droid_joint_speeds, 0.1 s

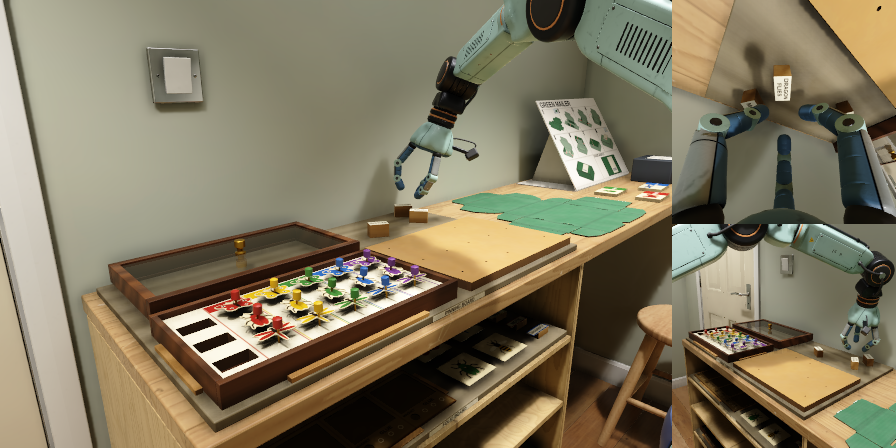R joints 27 47 55 27 65 -133, 627 -232 89, 25 26 -93, -14 96 23, 40, tips 0 -28 147, 24 14 147, -24 14 147. Torso joints 247. Base. Camera -35 561 291, 74 -62 -27, -65 -76 -3

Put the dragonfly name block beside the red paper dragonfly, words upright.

[0.00, 0.04, -0.08, -0.01, 0.04, 0.01, 0.72, 0.000, 0.000, 0.000, 0.000, 0.000, 0.000, 0.000, 0.000, 0.000, 0.000, 0.000, 0.000, 0.00]
